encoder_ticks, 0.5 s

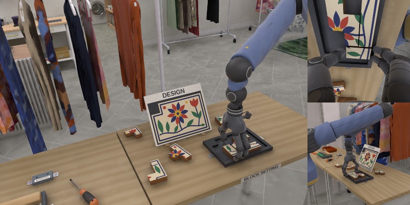R joints 110 32 -121 130 -64 0 24, 559 -122 41, 0 0 -100, -94 35 0, 79, tips 0 -51 177, 15 50 178, -15 51 178. Torso joints 670. Base. Camera 103 671 764, 67 -57 -48, -67 -73 -8
3302,2410,671,3532,1320,2053,2326,79,0,-51,177,15,50,178,-15,51,178,670,0,0,2048

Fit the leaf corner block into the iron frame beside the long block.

3327,2414,674,3541,1318,2072,2323,83,0,-54,177,15,52,178,-15,52,178,671,0,0,2048
